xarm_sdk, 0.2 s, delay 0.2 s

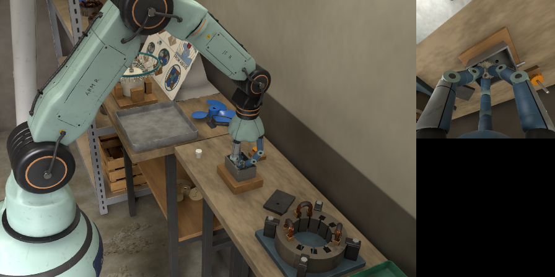R 450 136 923, -2 1 -100, 74 68 -1, 9, tips 0 -11 146, 11 7 146, -11 7 146. Base. Camera 143 -825 1659, 18 81 -55, 98 -20 2
arm.set_servo_cartesian([450.0, 135.7, 922.7, -179.5, -1.1, 132.7])
arm.set_gripper_position(54)
arm.move_thumb(0.0, -11.4, 146.1)
arm.move_index(11.1, 6.6, 146.4)
arm.move_middle(-11.4, 6.6, 146.2)
base.move(0.0, 0.0, 0.0)

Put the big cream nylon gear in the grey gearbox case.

arm.set_servo_cartesian([449.8, 135.8, 920.9, -179.5, -1.1, 132.7])
arm.set_gripper_position(0)
arm.move_thumb(0.0, -7.7, 144.4)
arm.move_index(6.3, 3.6, 143.6)
arm.move_middle(-6.3, 4.8, 144.1)
